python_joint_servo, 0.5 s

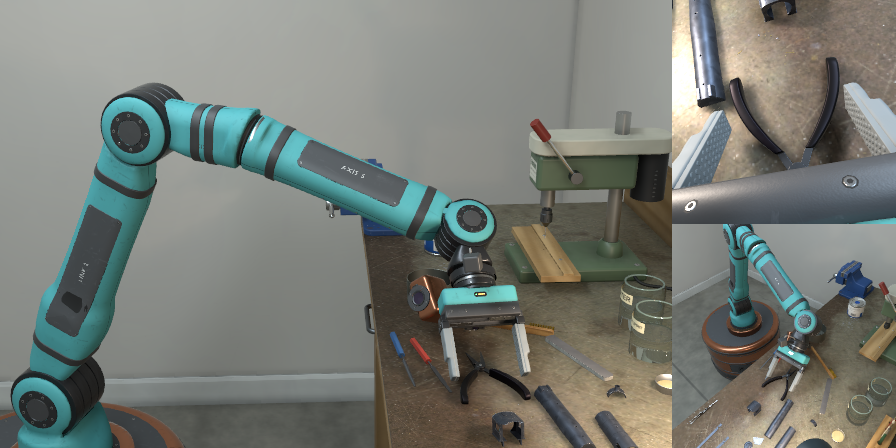R joints 16 20 91 -54 62 -87, 821 -378 887, 6 -75 -65, -100 -8 0, 92. Camera 592 -1441 1517, 1 94 -35, 100 -2 -2
arm.servo_j([0.274, 0.342, 1.583, -0.939, 1.076, -1.513])
arm.gripper.move(0.092)

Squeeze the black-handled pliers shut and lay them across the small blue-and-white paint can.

arm.servo_j([0.279, 0.349, 1.591, -0.946, 1.062, -1.501])
